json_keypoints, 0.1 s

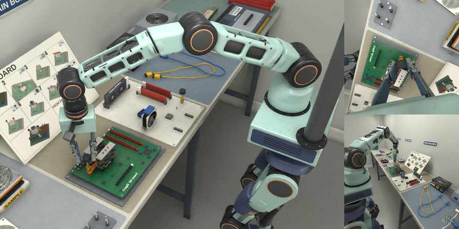R 518 459 123, 1 0 -100, 79 62 1, 32. Base. Camera -66 1013 1008, 34 -65 -68, -88 -47 2
{"arm": {"points": [517.2, 458.8, 242.6, 497.8, 442.5, 122.4, 538.9, 474.9, 122.8]}, "base": [0.0, 0.0, 0.000]}

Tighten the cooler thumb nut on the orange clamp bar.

{"arm": {"points": [518.6, 458.1, 241.6, 508.9, 433.6, 121.6, 528.7, 482.0, 121.6]}, "base": [-0.1, 0.1, 0.000]}
